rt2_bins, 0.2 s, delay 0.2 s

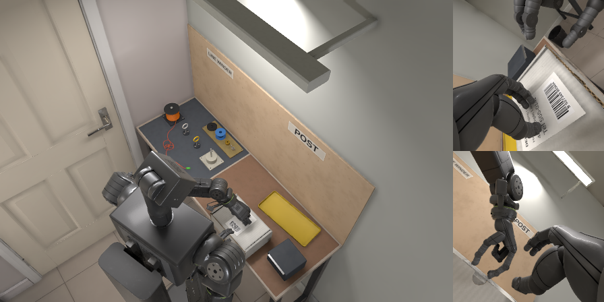R 281 -69 133, 92 -23 -31, 32 -2 95, 45, tips 12 11 104, 20 69 106, 5 69 105, -9 34 55, -18 33 50. L 389 -60 97, 24 -8 -97, 13 99 -5, 29, tips 10 -19 104, 20 -60 105, 5 -60 105, -8 -34 56, -18 -33 50. Base. Camera -267 -473 1644, 47 35 -81, 59 -81 -1

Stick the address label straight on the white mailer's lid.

0 119 108 132 128 128 128 97 128 128 128 128 128 128 128 128 128 128 128 128 128 128 128 128 128 128 128 128 128 159 128 128 128 128 128 128 128 128 128 128 128 128 128 128 128 128 128 128
